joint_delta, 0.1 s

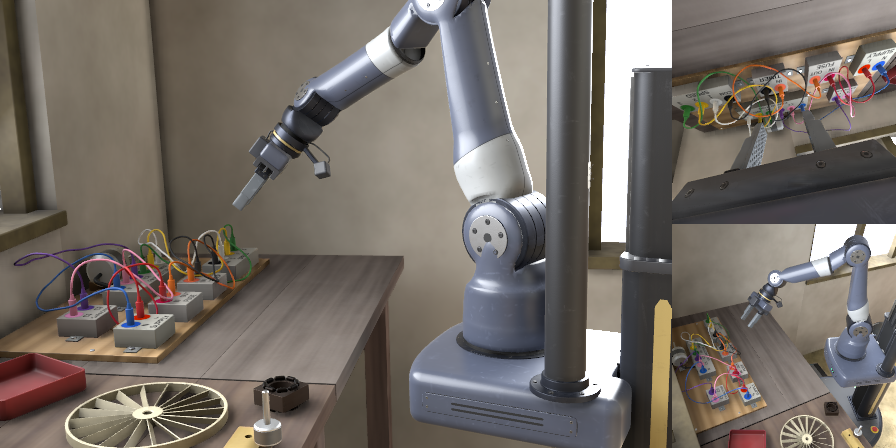R joints 16 21 93 40 40 -65, 573 -49 196, 59 26 -77, -41 91 0, 50. Torso joints 428. Base. Camera -314 1203 458, 48 -86 -20, -88 -48 -4

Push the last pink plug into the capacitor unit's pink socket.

done
